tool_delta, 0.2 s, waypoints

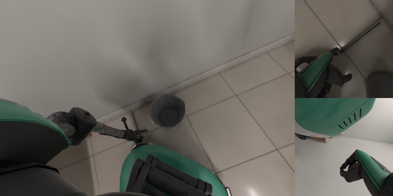R 78 -188 136, -53 51 68, -83 -13 -55, 0, tips 14 38 123, 18 49 125, 6 44 68, -10 41 60, -21 40 55. L -207 890 79, 70 68 21, 62 -73 29, 96, tips 24 -25 125, 27 -143 97, 4 -140 114, -9 -33 68, -20 -33 62. Base. Head 26 43. Camera 985, -19 91 36, 98 21 0

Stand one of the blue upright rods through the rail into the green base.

R500500500t500502499i499502500m500500501r500500500l500499501 L500501504499500501500t501500500i500500500m500501500r500500499l501500500 B500500500 E501500
